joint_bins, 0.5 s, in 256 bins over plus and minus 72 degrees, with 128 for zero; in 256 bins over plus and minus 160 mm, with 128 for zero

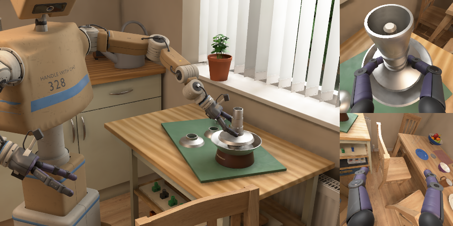R joints -30 45 57 134 -68 -6 146, 359 -423 261, 82 28 -50, 46 -84 28, 126, tips 0 -74 146, 0 74 147. L joints 83 33 -107 72 -29 -31 -149, 652 305 146, 75 6 -66, 6 -100 -2, 49, tips 0 32 145, 0 -34 146. Torso joints 560. Base. Camera 857 -1149 776, -29 89 -36, 95 32 1

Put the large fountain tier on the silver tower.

128 128 128 128 128 128 128 255 128 128 128 128 128 128 127 127 128 127 129 128 128 114 128 158 138 128 87 145 128 128 128 128
